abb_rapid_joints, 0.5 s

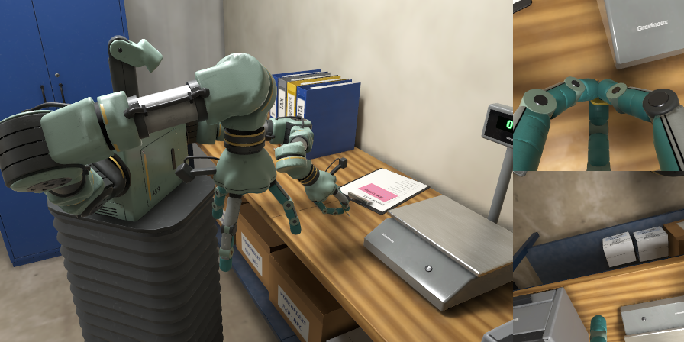R joints 141 44 -118 90 -100 124 86, 459 -301 364, 0 0 -100, 0 100 0, 142, tips 0 -82 147, 71 41 147, -71 41 147. L joints 80 35 -82 121 160 150 -19, 550 222 136, 58 38 -72, 76 -57 31, 0, tips 0 7 146, 6 -3 146, -9 -5 145. Torso joints 406. Camera 667 -812 737, -31 85 -43, 94 34 -1
T_ROB_R: MoveAbsJ [140.6,44.4,-118.4,89.8,-99.5,124.5,86.0], vmax, fine, tool0;
T_ROB_R: g_MoveTo 142.1;
T_ROB_R: Set_thumb [0.0,-81.8,146.7];
T_ROB_R: Set_index [70.7,40.8,146.7];
T_ROB_R: Set_middle [-70.7,40.8,146.7];
T_ROB_L: MoveAbsJ [80.0,35.5,-81.6,120.7,159.6,150.4,-19.1], vmax, fine, tool0;
T_ROB_L: g_MoveTo 0.4;
T_ROB_L: Set_thumb [0.0,6.9,146.0];
T_ROB_L: Set_index [6.3,-3.1,145.9];
T_ROB_L: Set_middle [-9.3,-5.2,145.0];
Set_torso [406.3];

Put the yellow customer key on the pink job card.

T_ROB_R: MoveAbsJ [140.4,44.4,-118.4,89.7,-99.5,124.4,86.0], vmax, fine, tool0;
T_ROB_L: MoveAbsJ [53.8,47.3,-41.7,119.9,164.4,135.9,-48.0], vmax, fine, tool0;
T_ROB_L: g_MoveTo 0.0;
T_ROB_L: Set_thumb [0.0,1.6,143.5];
T_ROB_L: Set_index [-2.0,1.1,141.5];
T_ROB_L: Set_middle [-4.0,-1.9,141.9];
